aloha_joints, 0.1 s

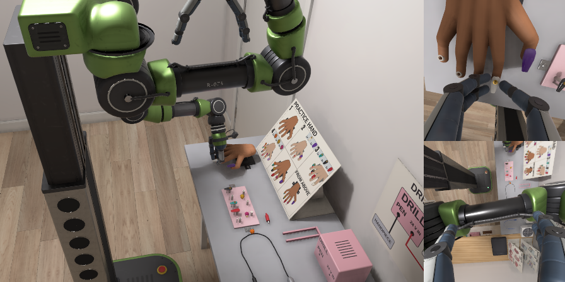R joints -5 81 125 -4 115 2, 277 -197 1628, 0 0 -100, 100 0 0, 126, tips 0 -75 146, 12 74 147, -12 74 147. L joints 12 -4 84 37 -85 79, 424 237 848, -1 5 -100, 12 -99 -5, 14, tips 0 17 145, 12 -14 147, -12 -15 147. Torso joints 808. Base. Camera 88 -982 2021, 19 74 -65, 98 -22 3
[0.217, -0.066, 1.460, 0.643, -1.489, 1.387, 0.11, 0.000, 0.017, 0.145, 0.012, -0.014, 0.147, -0.012, -0.015, 0.147, -0.087, 1.407, 2.176, -0.062, 2.003, 0.042, 1.00, 0.000, -0.075, 0.146, 0.012, 0.074, 0.147, -0.012, 0.074, 0.147, 0.808, 0.000, 0.000, 0.000]

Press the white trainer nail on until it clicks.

[0.221, -0.056, 1.476, 0.649, -1.529, 1.421, 0.13, 0.000, 0.018, 0.145, 0.012, -0.016, 0.147, -0.012, -0.015, 0.146, -0.087, 1.406, 2.176, -0.062, 2.004, 0.042, 1.00, 0.000, -0.075, 0.146, 0.012, 0.074, 0.147, -0.012, 0.074, 0.147, 0.808, 0.000, 0.000, 0.000]
